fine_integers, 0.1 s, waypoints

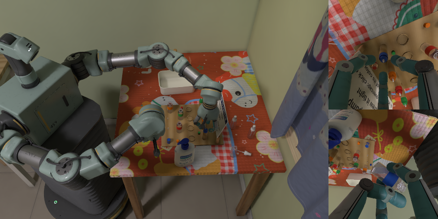R 488 107 246, -26 33 -91, -96 -22 19, 28, tips 0 28 102, 19 5 151, -18 4 150. L 634 334 112, 0 1 -100, -80 -61 0, 33, tips 0 25 146, 21 -12 147, -21 -12 147. Base. Camera 836 -369 1102, -33 54 -77, 87 48 -3
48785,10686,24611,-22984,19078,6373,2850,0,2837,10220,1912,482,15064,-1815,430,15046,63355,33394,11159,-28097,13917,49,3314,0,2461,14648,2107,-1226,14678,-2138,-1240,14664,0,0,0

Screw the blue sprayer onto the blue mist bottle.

48381,11691,24789,-28121,13921,3393,1389,0,2819,10128,28,63,14329,4,63,14329,63358,33390,11156,-28191,13732,28,3375,0,2487,14687,2021,-1144,14637,-2135,-1242,14640,21,-27,9
